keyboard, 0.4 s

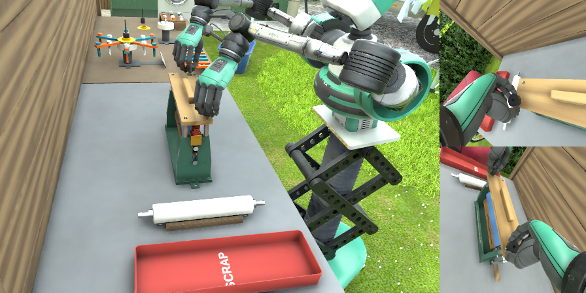R -59 424 1116, -1 100 1, -45 0 -89, 23, tips 15 29 124, 21 66 125, 4 68 125, -13 62 121, -27 63 109. L 3 423 825, 0 100 0, 61 0 79, 23, tips 13 -28 124, 21 -68 125, 4 -66 125, -12 -63 122, -28 -65 109. Base. Camera 664, 5 55 83, 100 -8 0

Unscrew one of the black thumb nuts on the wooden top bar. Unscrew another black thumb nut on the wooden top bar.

R> a1 w3 q49 x15 thumb -1 -1 1 index 1 1 1 middle 0 -1 1 ring 0 -2 0 L> s2 q48 x15 thumb 1 1 1 middle 0 -1 1
